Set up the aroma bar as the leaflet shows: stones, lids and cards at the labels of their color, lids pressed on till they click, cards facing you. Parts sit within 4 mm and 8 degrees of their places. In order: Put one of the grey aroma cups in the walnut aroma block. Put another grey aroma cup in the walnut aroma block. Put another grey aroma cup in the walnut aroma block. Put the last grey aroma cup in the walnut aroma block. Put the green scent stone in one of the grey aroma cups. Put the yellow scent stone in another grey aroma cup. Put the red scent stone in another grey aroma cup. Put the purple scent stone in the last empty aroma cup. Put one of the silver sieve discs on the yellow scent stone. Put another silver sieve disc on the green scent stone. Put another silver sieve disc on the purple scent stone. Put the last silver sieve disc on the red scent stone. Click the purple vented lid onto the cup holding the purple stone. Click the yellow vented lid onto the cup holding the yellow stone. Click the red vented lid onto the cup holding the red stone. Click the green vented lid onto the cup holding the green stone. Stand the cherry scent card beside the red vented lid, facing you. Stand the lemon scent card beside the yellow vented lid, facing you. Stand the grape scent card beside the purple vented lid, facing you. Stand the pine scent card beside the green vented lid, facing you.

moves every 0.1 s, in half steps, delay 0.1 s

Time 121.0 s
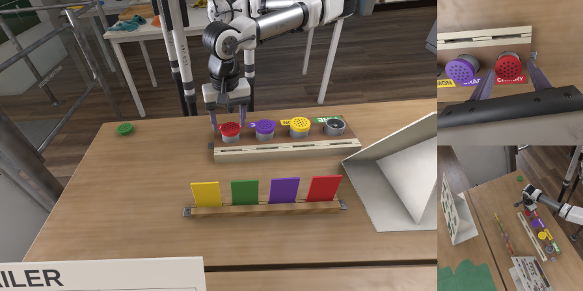C543 R496602378500600500401500486064e572542427

R413474526
R401494528
R395508529
R396514531
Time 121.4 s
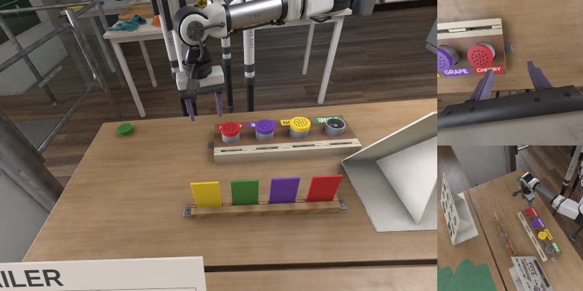C543 R479597383500600500401500485071e563537417

R396514531
R396514531
R396516531
R395516529
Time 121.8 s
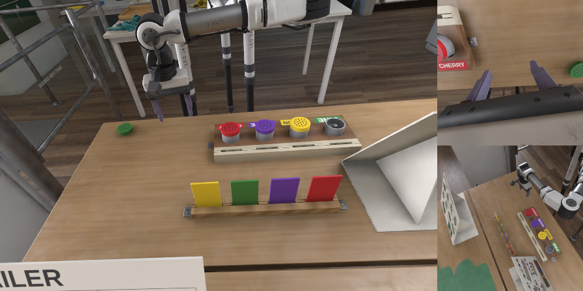C543 R456600390500600501401500485074e546537404

R395514529
R396514531
R396516531
R397520528
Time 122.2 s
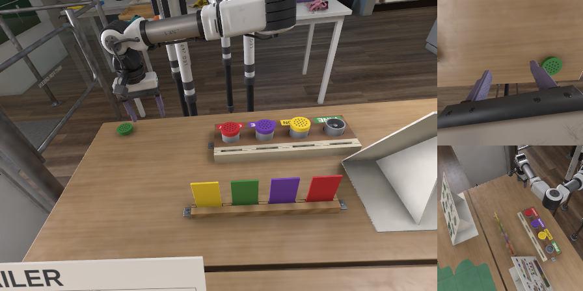C543 R434603396500600501401501485074e524537395

R407524527
R421528524
R446530516
R471528507
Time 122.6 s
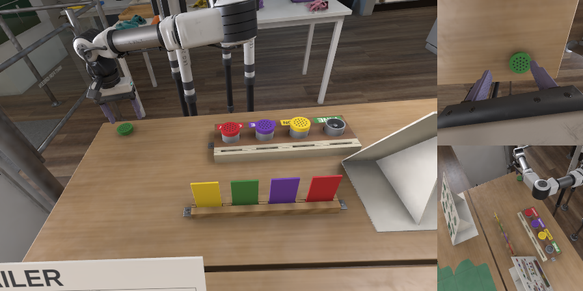C543 R414608402500600501401501485074e503540391

R490518502
hold
hold
hold
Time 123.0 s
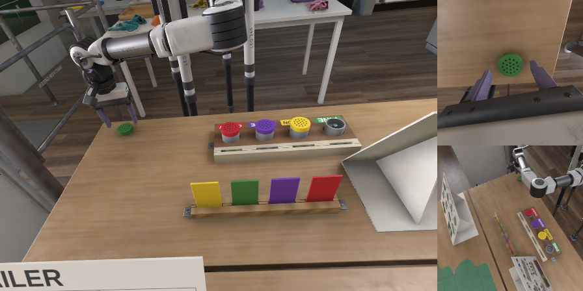C543 R410612403500600501401500486074e499542391

R500514500
R498528500
R498532502
R500526500500500500461
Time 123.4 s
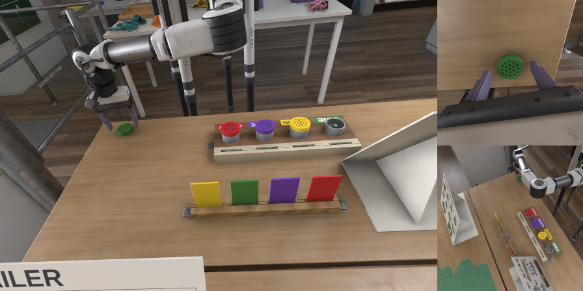C543 R410616403500600501401500486074e499544391

R500516500
R500508500
hold
hold
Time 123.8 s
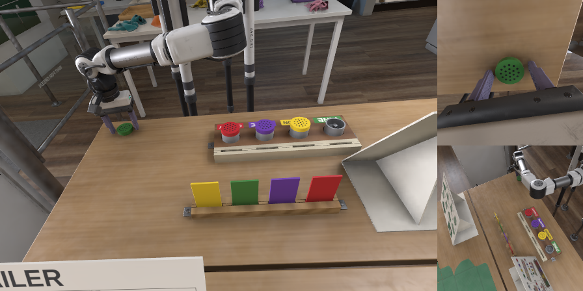C543 R410619403500600501401500486061e499546391

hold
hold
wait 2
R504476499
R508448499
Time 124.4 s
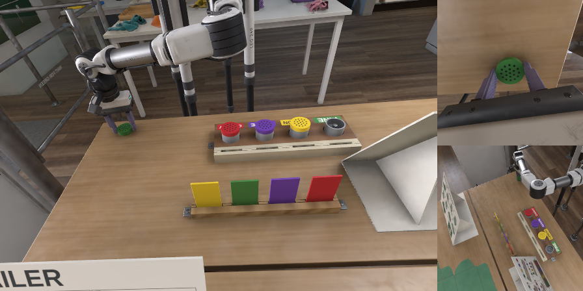C543 R410618404500600501401500486050e499546391

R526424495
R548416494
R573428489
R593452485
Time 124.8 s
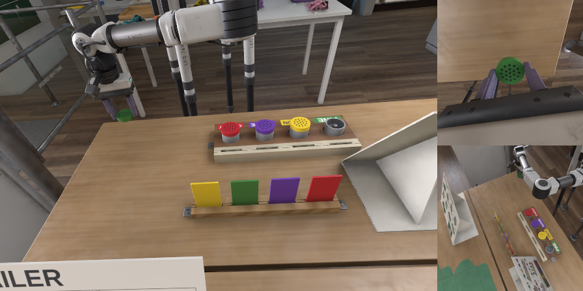C543 R417602402499600500401499486052e506538392

R604474481
R611490482
R613498482
R613500482
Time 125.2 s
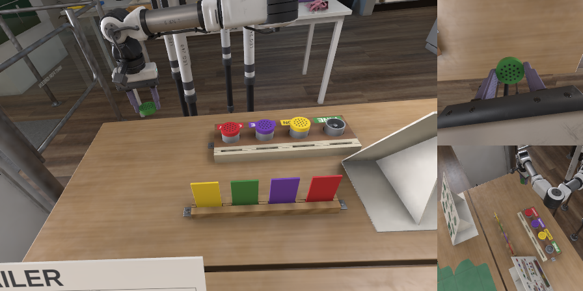C543 R440597399499600500401499486051e528535397

R611498482e602512549
R611498482
R611500482
R611500482
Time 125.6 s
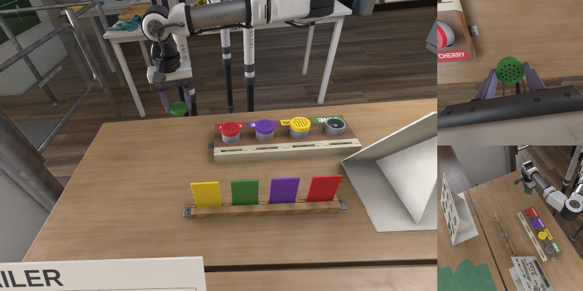C543 R464597395499600500401500486050e551537407

R611500482
R611498482
R611498482
R611498482
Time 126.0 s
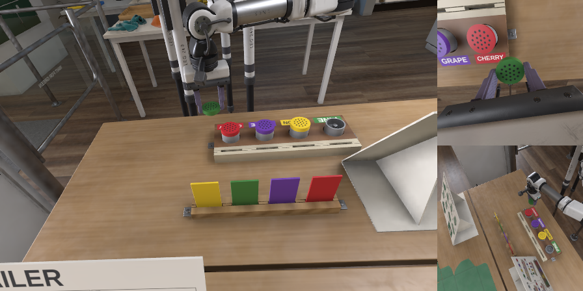C543 R488597391500600500401500486050e570539424

R611500482
R611500482
R611498482
R611498482
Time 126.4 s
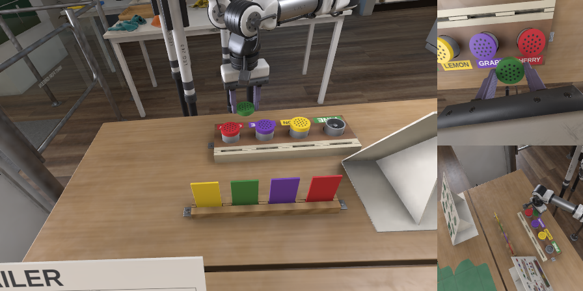C543 R512597387500600501401500486050e582542441

R611498482
R611498482
R611498482
R611500482
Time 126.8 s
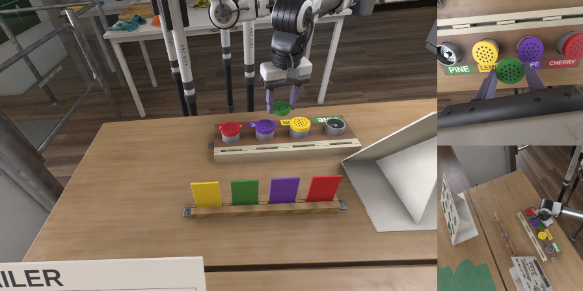C543 R536596383500600501401500486050e587544455

R611502482
R609504483498500500500
R599510484
R585516485
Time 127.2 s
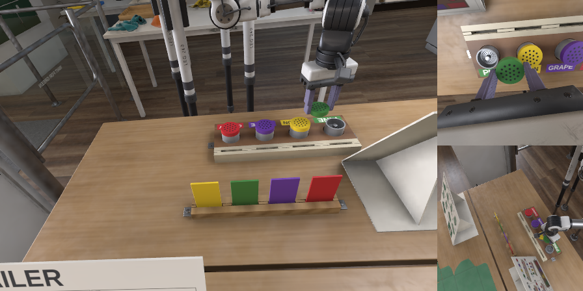C543 R559597379499600500401499486050e589546464

R555524490
R526528495
R508520499
hold
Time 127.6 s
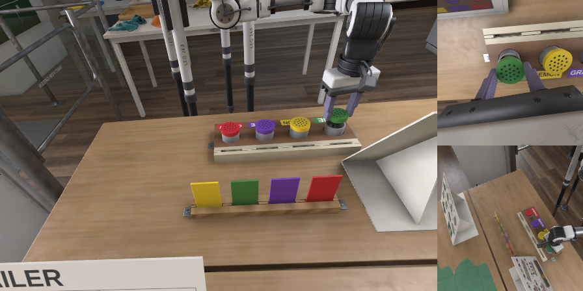C543 R569602377500600500401500486050e590549466

hold
hold
R500504498
R500510498
R500516498
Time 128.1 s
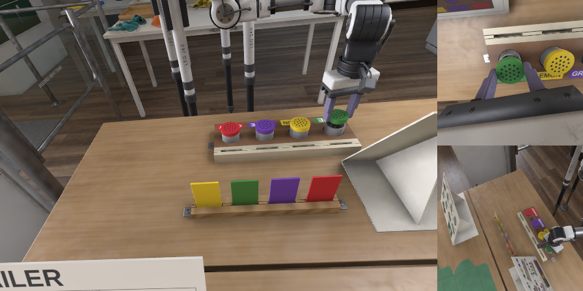C543 R569603377500600500401500486050e590549466

R500516500
R500518500
R500518500
R500520500
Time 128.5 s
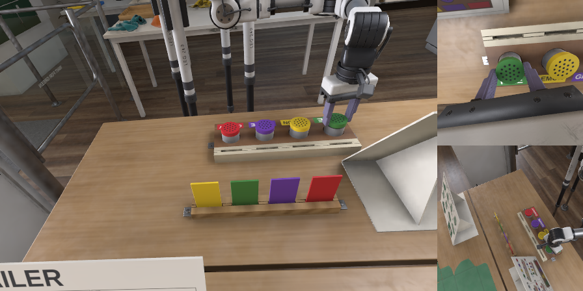C543 R570606377500600500401500486050e590551466

R500524500
R500526500
hold
hold
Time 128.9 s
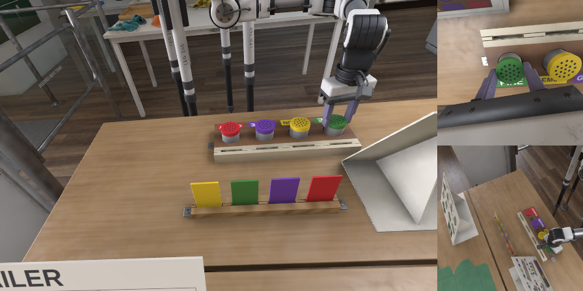C543 R569607377500600500401500486050e590551466

R500512500
R500500500502500500513
R500498500
hold
hold
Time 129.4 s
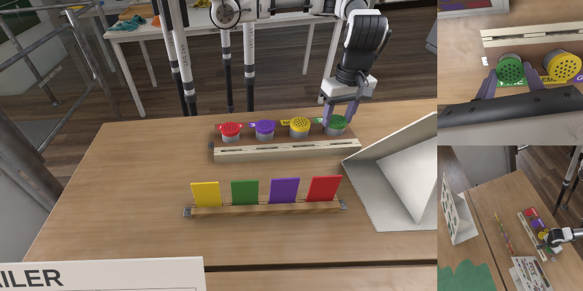C543 R570607377501600501401501486056e590551465

hold
hold
R498496498
R497480496
R496462489
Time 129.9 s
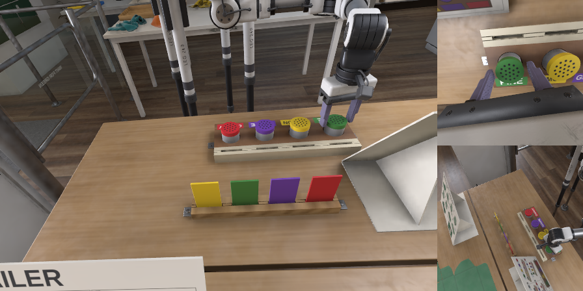C543 R569606377500600500401500486063e590551465

R486446470500502500500
R475440450500504500503
R465448431500506500500
R461462420500506500500
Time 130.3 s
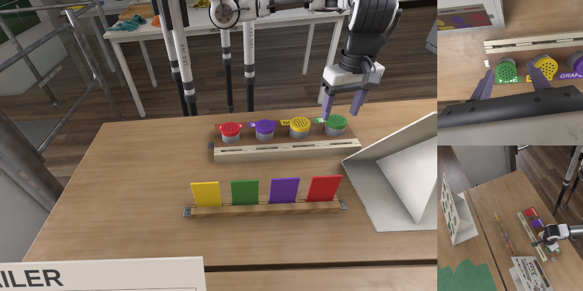C543 R565594369500600500401500488063e588545459

R458474412500508500500
R456482410500508500500
R456486412500508500500
R456486412498506500500
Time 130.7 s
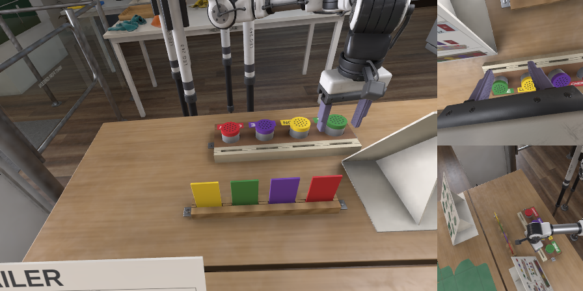C543 R556589350500600501400500493066e580542439

R456488410498506500500
R458490410498508500500
R461498420
R468506433500506498500
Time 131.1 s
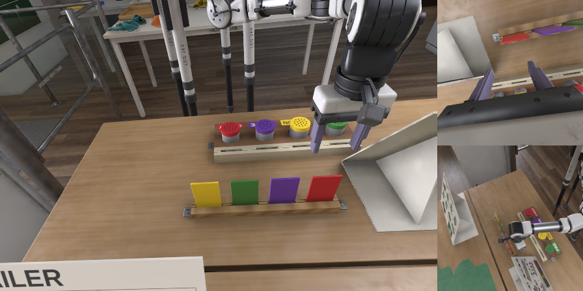C543 R547586331499600501400499498066e568540421

R480516455
R489522473
R498516490498500500500
hold
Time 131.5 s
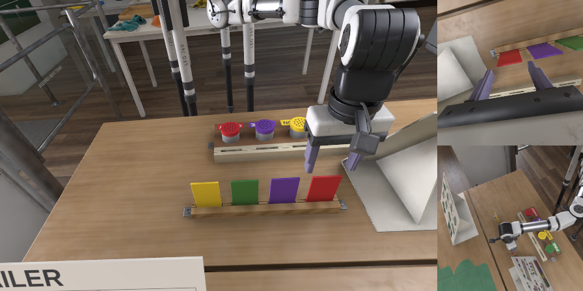C543 R543589323500600501400500500066e558541411

hold
R500502500
hold
hold
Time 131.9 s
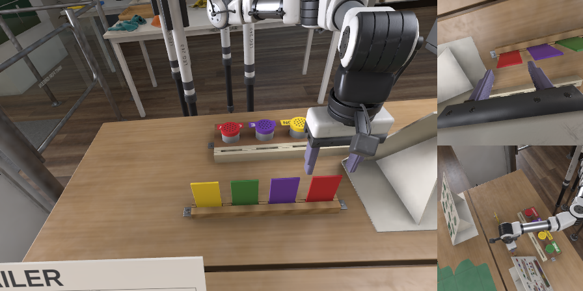C543 R543590323500600500400500500066e558542412

R502520498
R501540496
R502546498
R500538498500500500473
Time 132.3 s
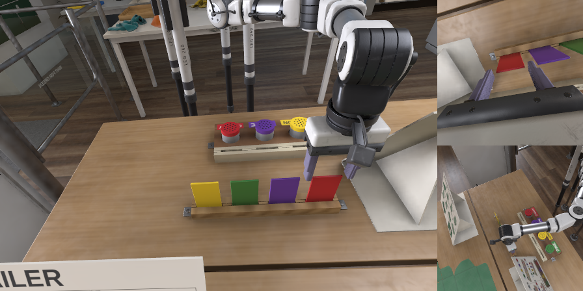C543 R543595322500600501400500500066e558544411

R500522500
R500510500
hold
hold
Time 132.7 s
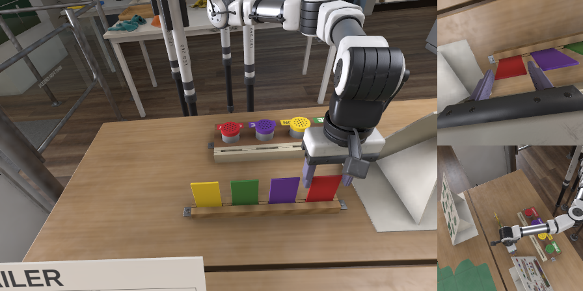C543 R543599322500600501400500500058e558547411

hold
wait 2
R500488500
R500476500
R500464500
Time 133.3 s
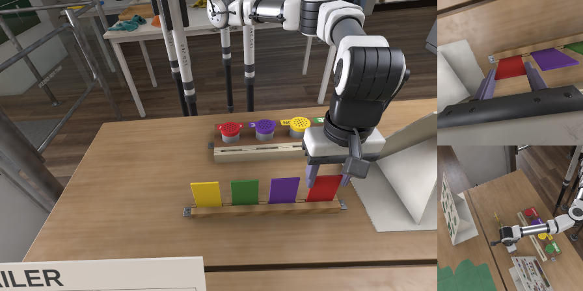C543 R543599322500600501400500500055e558546411

R497458505
R489456520
R481462542
R468472569500500500500
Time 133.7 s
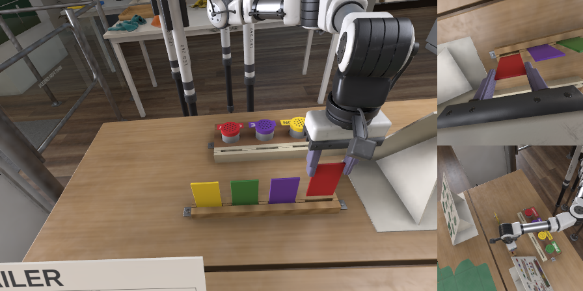C543 R542590324500600500400500501055e559542412

R450482586
R437490590
R428496588
R421498581e521502525
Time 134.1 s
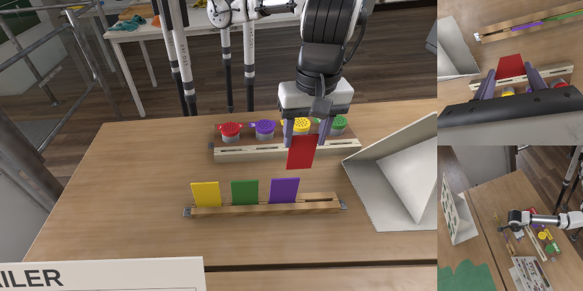C543 R532586340500600499400500501055e569539423

R416498574e508502509
R408500565
R405502558
R408510545
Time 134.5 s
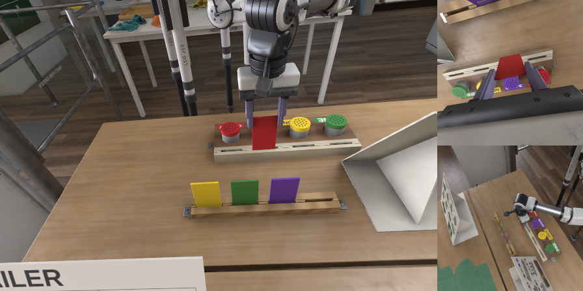C543 R515585356500600500400500500055e572539426

R420516532
R447524520
R473528509500500500500
R491520504
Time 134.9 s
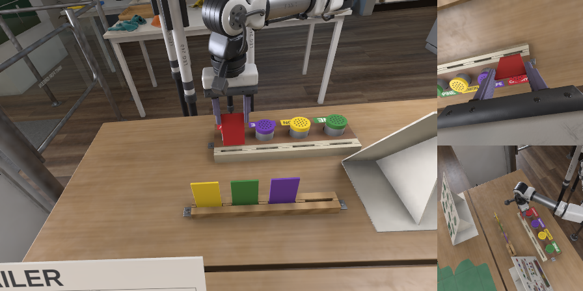C543 R498589364500600500400500501055e568539422

hold
hold
hold
R500502498
R500506498
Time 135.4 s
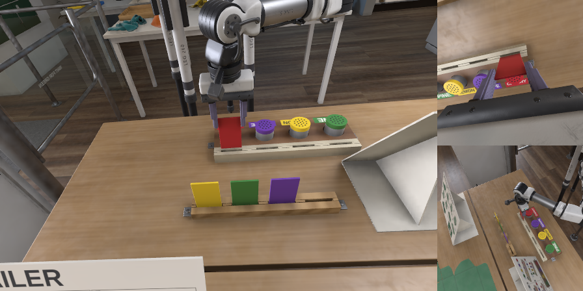C543 R497591364500600500400500500055e568540421

R500510498
R500512498
R500510500
R500510500
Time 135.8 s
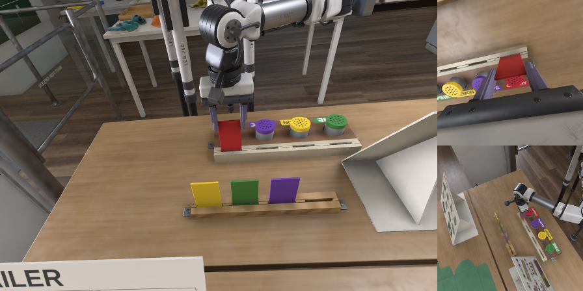C543 R497593364500600500400500501055e568541421

R500510500
R500512500
R500510500
R500510500
